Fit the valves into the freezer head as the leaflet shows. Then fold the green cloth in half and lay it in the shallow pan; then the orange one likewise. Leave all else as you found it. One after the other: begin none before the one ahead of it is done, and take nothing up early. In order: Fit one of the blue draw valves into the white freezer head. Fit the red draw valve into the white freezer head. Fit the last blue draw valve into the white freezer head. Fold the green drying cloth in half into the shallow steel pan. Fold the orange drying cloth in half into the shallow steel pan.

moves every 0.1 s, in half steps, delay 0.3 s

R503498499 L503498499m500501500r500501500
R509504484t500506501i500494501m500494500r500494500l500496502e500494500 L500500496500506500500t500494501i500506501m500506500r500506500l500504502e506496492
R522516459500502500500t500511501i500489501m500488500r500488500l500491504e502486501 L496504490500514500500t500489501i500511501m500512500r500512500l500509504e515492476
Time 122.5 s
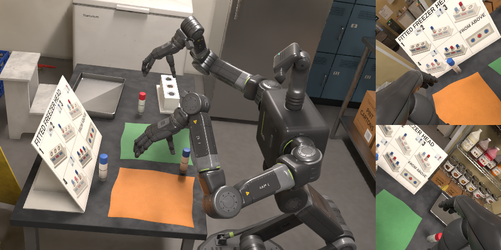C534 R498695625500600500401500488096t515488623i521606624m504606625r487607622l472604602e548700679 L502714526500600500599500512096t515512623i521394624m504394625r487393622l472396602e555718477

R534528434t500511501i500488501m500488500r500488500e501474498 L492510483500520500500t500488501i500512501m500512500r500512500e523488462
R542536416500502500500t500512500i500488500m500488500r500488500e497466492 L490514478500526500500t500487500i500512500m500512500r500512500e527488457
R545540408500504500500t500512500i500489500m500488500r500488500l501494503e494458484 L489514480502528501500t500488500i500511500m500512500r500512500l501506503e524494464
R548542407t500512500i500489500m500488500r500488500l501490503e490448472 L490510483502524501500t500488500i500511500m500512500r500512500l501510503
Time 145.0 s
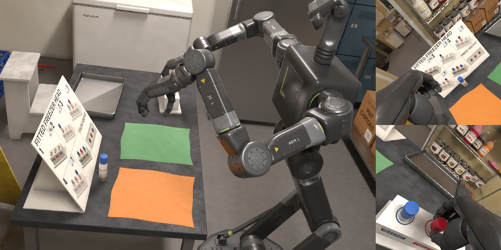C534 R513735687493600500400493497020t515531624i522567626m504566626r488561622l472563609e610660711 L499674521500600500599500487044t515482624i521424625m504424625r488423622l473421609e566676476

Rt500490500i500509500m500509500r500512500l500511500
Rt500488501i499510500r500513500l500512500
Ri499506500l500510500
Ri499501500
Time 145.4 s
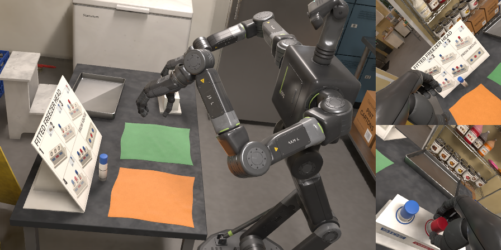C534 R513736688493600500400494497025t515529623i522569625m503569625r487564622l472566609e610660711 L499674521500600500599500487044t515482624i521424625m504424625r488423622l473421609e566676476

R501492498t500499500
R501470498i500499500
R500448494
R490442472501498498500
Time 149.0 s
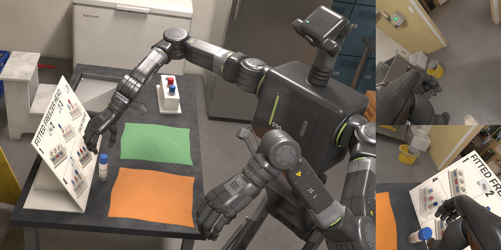C534 R458724535500600500425500434044t515517624i521576626m503577626r487577622l472578610e510659622 L539674414500600500589500546044t515482624i521424625m504424625r488423622l473421609e620676416

hold
hold
hold
hold
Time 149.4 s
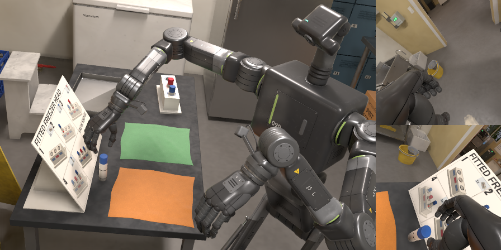C534 R458724536500600499425500434044t515517624i521576626m503577626r487577622l472578610e510659621 L538674415500600500589500546044t515482624i521424625m504424625r488423622l473421609e619676416

hold
R507516499t500504500i500496500m501496500r500496500l501496500
R511536500t501508499i500495499m501497499
R511548500t500501500i500498500m500498500r500498500l500500499
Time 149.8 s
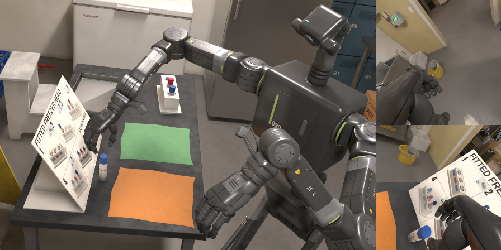C534 R458724536500600499425500434044t515517624i521576626m503577625r487577622l472578610e510659621 L539674415500600500589500546044t515482624i521424625m504424625r488423622l473421609e619676416

R506544500t500505500i500496500m500498500r500499500l500499500
R503542499t501513498i500492499m500496499
R502538501502500501500t500501500i500499500m500499500
R502524501t499496501i500503500
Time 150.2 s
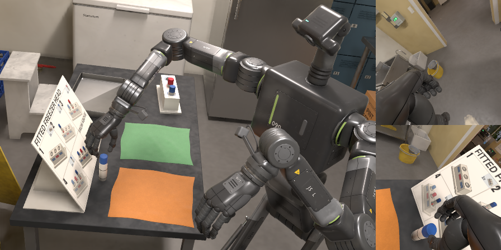C534 R459730536500600500425500434036t516523624i521572625m504574625r487574622l473575609e510660621 L538674415500600500589500546044t515482624i521424625m504424625r488423622l473421609e619676416

Rt499491502
Rt500496500
Rt500503500i500498500m500497500r500496500l500499500
Rt500510500i500491500m500492500r500491500l500493500
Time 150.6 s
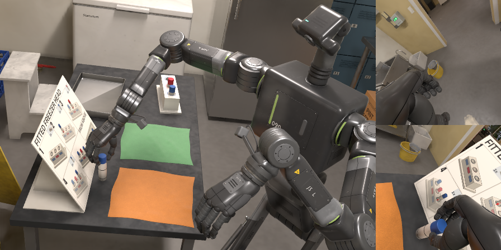C534 R459738536500600500425500434031t515525624i521570625m504572625r488573622l473575610e509662619 L538674415500600500589500546044t515482624i521424625m504424625r488423622l473421609e619676416

Rt500512500i500489500m500488500r500487500l500489500
Rt500502500i500497500m500498500r500495500l500493500
Rt501510497i500496499m500500499r500497499l500496500
Rt503524491i499490496m500497498
